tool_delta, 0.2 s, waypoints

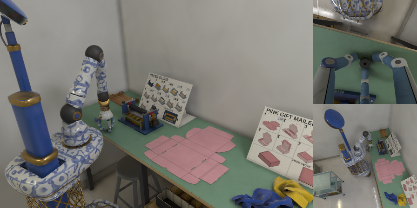R -374 899 1544, -1 100 0, -46 0 89, 38, tips 0 -27 147, 23 14 147, -23 14 146. Base. Camera 915, -2 43 90, 100 6 0

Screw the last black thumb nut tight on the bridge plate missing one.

R500500500500500500491t500505500i496497500m504497500
